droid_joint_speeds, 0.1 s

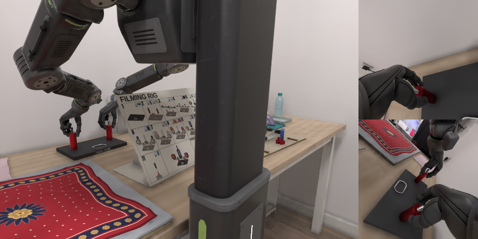R joints 62 20 -87 41 117 -52 -79, 594 -107 83, 0 0 -100, 14 99 0, 23, tips 13 21 105, 20 56 105, 5 56 105, -8 34 55, -18 33 50. L joints 56 11 -85 65 22 -77 98, 593 59 84, 0 -1 -100, -85 -53 0, 23, tips 12 -20 105, 20 -55 105, 5 -56 105, -8 -34 56, -18 -33 50. Torso joints 841. Base. Camera -361 460 356, 66 -72 -22, -74 -67 1

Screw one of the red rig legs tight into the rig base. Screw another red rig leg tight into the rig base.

[0.22, 0.51, -0.77, 1.25, -0.99, 1.50, 2.88, 0.92, 0.004, 0.022, -0.005, 0.000, 0.000, 0.000, 0.000, 0.000, 0.000, 0.000, 0.000, -0.010, 0.001, 0.000, -0.013, 0.07, 0.54, -0.18, 0.51, 0.16, 1.10, -1.24, 0.93, 0.000, -0.025, -0.005, 0.000, 0.011, -0.005, 0.000, 0.010, -0.004, 0.000, 0.000, -0.010, 0.002, 0.001, -0.015, 0.000, 0.000, 0.000, 0.00]
